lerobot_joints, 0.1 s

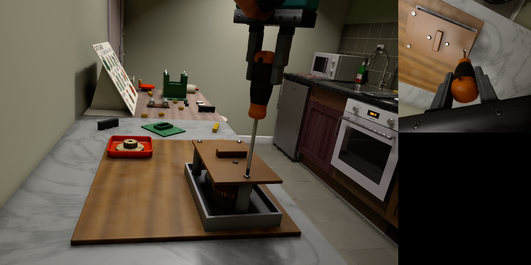R joints -6 5 72 -1 104 -43, 683 57 288, -1 -1 -100, -75 66 0, 33. Camera 775 509 334, 0 -95 -32, -100 -4 9
{"j1.pos": -5.5, "j2.pos": 5.4, "j3.pos": 71.6, "j4.pos": -0.7, "j5.pos": 103.7, "j6.pos": -43.0, "grip.pos": 30}

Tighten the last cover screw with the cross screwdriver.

{"j1.pos": -5.3, "j2.pos": 5.7, "j3.pos": 71.6, "j4.pos": 0.0, "j5.pos": 104.1, "j6.pos": -12.6, "grip.pos": 21}
